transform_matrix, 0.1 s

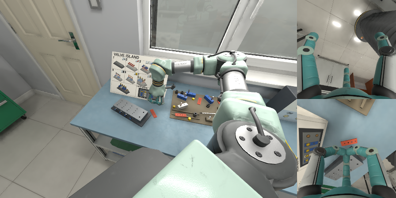R 438 -382 862, 0 0 -100, -52 85 0, 0, tips 0 -9 133, 7 4 134, -7 4 134. L 311 330 1097, 0 0 -100, 0 -100 0, 142, tips 0 82 147, 71 -41 147, -71 -41 147. Base. Head -38 46. Camera 90 -49 1391, 55 -43 -72, -61 -79 0
right matrix: -0.852 -0.524 -0.004 0.438 -0.524 0.852 0.001 -0.382 0.003 0.003 -1.000 0.862; gripper: 0.000; thumb: 0.000 -0.009 0.133; index: 0.007 0.004 0.134; middle: -0.007 0.004 0.134
left matrix: 1.000 0.001 -0.004 0.311 0.001 -1.000 -0.001 0.330 -0.004 0.001 -1.000 1.097; gripper: 0.142; thumb: 0.000 0.082 0.147; index: 0.071 -0.041 0.147; middle: -0.071 -0.041 0.147
base: 0.000 0.000 0.000
head: -0.659 0.798

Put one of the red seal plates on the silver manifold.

right matrix: -0.923 -0.386 0.002 0.437 -0.386 0.923 -0.004 -0.380 -0.001 -0.005 -1.000 0.853; gripper: 0.034; thumb: 0.000 -0.027 0.133; index: 0.024 0.013 0.133; middle: -0.024 0.014 0.133
left matrix: 1.000 0.001 -0.003 0.309 0.001 -1.000 -0.001 0.330 -0.003 0.001 -1.000 1.097
